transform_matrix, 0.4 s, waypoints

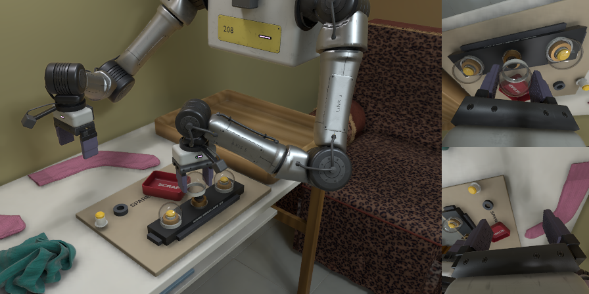R 525 -183 182, 0 0 -100, 0 -100 0, 94. L 370 68 106, 0 0 -100, 93 -38 0, 56. Base. Camera 990 679 683, -67 -57 -48, -65 76 1
right matrix: 1.000 0.000 0.000 0.525 0.000 -1.000 0.000 -0.183 0.000 0.000 -1.000 0.182; gripper: 0.094
left matrix: 0.380 0.925 0.001 0.370 0.925 -0.380 -0.001 0.068 -0.001 0.001 -1.000 0.106; gripper: 0.056
base: 0.000 0.000 0.000

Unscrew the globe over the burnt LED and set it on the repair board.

right matrix: 1.000 0.000 0.000 0.525 0.000 -1.000 -0.001 -0.184 0.000 0.001 -1.000 0.182
left matrix: 0.608 0.794 0.002 0.433 0.794 -0.608 -0.003 -0.016 -0.001 0.003 -1.000 0.105; gripper: 0.052
